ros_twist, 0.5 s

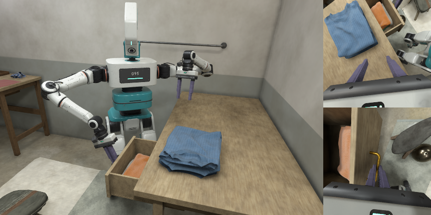R 438 -192 692, 23 33 -92, -50 -76 -40, 10. L 351 260 1012, 22 -17 -96, -81 -57 -9, 71. Base. Camera 1424 -300 1432, -86 33 -38, 35 94 3

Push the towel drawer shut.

right_twist: {linear: {x: 0.077, y: 0.116, z: 0.000}, angular: {x: 0.00, y: 0.00, z: 0.00}}
right_gripper: {position: 0.006}
left_twist: {linear: {x: 0.000, y: 0.000, z: 0.000}, angular: {x: 0.00, y: 0.00, z: 0.00}}
left_gripper: {position: 0.071}
cmd_vel: {linear: {x: 0.000, y: 0.000}, angular: {z: 0.000}}
